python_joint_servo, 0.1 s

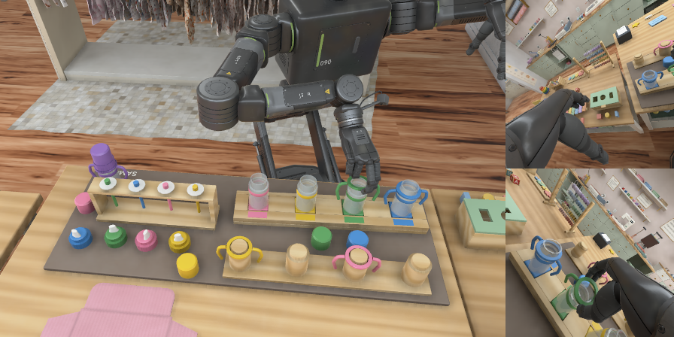R joints 94 40 -92 127 40 -90 85, 475 -111 143, 18 -7 -98, 98 3 18, 53, tips 15 13 124, 24 80 126, 6 81 126, -10 43 56, -22 42 51. L joints 116 63 -64 127 91 -104 62, 375 245 350, 0 0 -100, -100 0 0, 96, tips 15 12 123, 21 -106 124, 4 -106 125, -13 -107 122, -28 -104 102. Torso joints 234. Base. Camera 1028 -556 855, -67 20 -71, 30 95 -1
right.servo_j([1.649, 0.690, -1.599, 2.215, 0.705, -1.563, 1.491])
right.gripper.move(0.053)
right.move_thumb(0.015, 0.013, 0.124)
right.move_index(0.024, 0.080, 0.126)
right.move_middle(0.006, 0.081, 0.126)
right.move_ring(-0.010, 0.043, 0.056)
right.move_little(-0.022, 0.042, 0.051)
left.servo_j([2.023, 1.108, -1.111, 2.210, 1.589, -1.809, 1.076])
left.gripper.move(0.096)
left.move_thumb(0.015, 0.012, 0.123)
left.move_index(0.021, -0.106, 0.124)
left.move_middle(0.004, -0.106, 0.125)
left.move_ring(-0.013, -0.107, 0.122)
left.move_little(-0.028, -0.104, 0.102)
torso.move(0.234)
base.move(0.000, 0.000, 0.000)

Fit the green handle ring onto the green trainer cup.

right.servo_j([1.642, 0.702, -1.578, 2.190, 0.761, -1.532, 1.470])
right.gripper.move(0.038)
right.move_thumb(0.016, 0.033, 0.122)
right.move_index(0.023, 0.071, 0.125)
right.move_middle(0.006, 0.070, 0.123)
right.move_ring(-0.011, 0.043, 0.056)
right.move_little(-0.021, 0.042, 0.051)
